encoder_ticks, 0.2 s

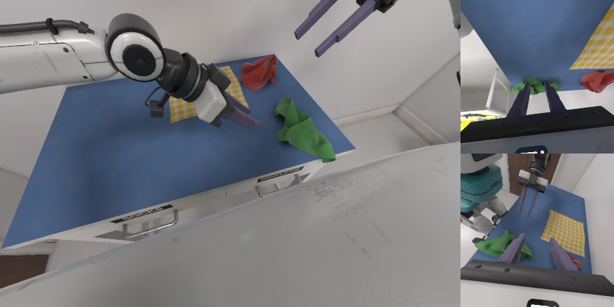R joints 86 60 -55 62 124 -112 97, 481 -343 964, -4 74 -67, 98 16 12, 66. L joints 100 18 -95 105 100 -42 0, 389 -158 852, 2 -69 -72, 100 6 -3, 38. Torso joints 186. Base. Head -19 58. Camera 135 -22 1140, 50 -17 -85, -32 -95 0
3023,2729,1427,2751,3463,779,3156,66,3184,2252,964,3246,3190,1573,2043,38,186,0,0,2048,1835,2709

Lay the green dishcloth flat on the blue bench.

3014,2741,1432,2740,3489,786,3200,66,3166,2206,956,3208,3196,1593,1998,38,185,0,0,2048,1835,2709
